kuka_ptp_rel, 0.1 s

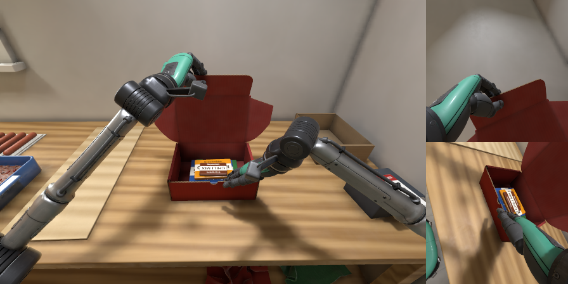R joints 54 42 -46 116 58 -91 18, 455 -117 915, -19 -15 -97, 78 58 -24, 29, tips 55 104 75, 27 143 98, 4 154 102, -18 145 98, -40 123 85. L joints 57 24 -38 105 7 -44 53, 654 15 1157, 71 -44 -54, -60 1 -80, 0, tips 18 -42 124, 24 -55 126, 5 -52 125, -12 -50 121, -27 -51 109. Torso joints 241. Base. Head -1 27. Camera 147 -1 1311, 82 -2 -57, -3 -100 0

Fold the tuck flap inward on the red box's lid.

R: PTP_REL {A1 0.03, A2 -0.03, A3 -0.01, A4 -0.08, A5 0.01, A6 0.00, A7 -0.04}
R: GRIP(28.3)
R: SET_index({index_x -0.5, index_y -0.4, index_z -1.1})
L: PTP_REL {A1 -1.86, A2 0.09, A3 0.19, A4 0.93, A5 -2.03, A6 0.96, A7 0.55}
